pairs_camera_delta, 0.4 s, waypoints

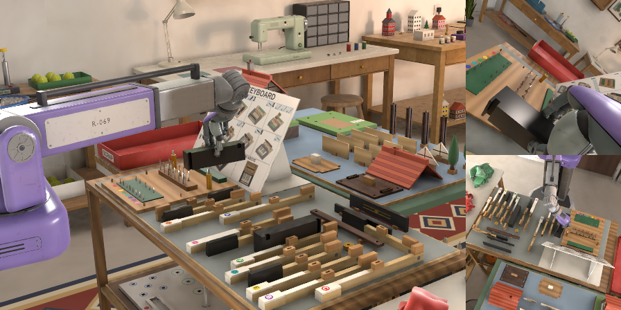R -53 -15 1832, 4 95 31, -44 -26 86, 29, tips 16 25 122, 23 70 123, 6 70 123, -8 28 65, -17 31 56. Base. Camera 714, -4 -95 -31

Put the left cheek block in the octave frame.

position x=-131 y=-17 z=+63 rotation rx=+0.1 ry=-2.9 rz=-0.3 grip=-15 thumb thumb_x=+2 thumb_y=+33 thumb_z=-14 index index_x=-2 index_y=-18 index_z=-4 middle middle_x=-1 middle_y=-17 middle_z=-7 ring ring_x=+0 ring_y=+0 ring_z=-2 little little_x=+0 little_y=+0 little_z=+1
